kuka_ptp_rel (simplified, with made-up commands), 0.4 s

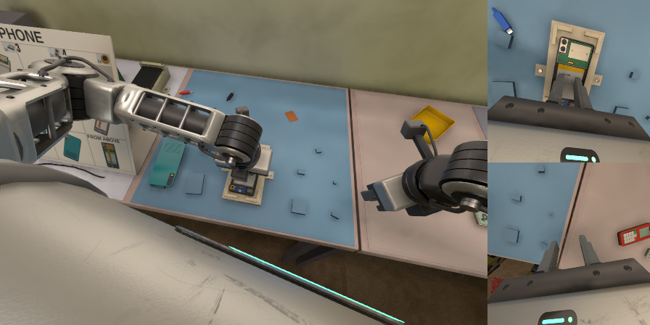R joints 63 55 -86 132 -130 80 39, 360 -167 94, 30 5 -95, 62 -77 15, 40. L joints 55 38 -91 124 -141 88 96, 339 114 30, 26 4 -96, 15 -99 0, 20. Torso joints 456. Base. Head 22 60. Camera 101 25 502, 46 19 -87, 38 -93 0

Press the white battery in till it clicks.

R: PTP_REL {A1 0.06, A2 -0.22, A3 0.03, A4 -0.46, A5 0.24, A6 -0.07, A7 -0.24}
L: PTP_REL {A1 -1.29, A2 0.17, A3 -1.45, A4 -2.19, A5 -1.54, A6 -3.01, A7 -0.86}
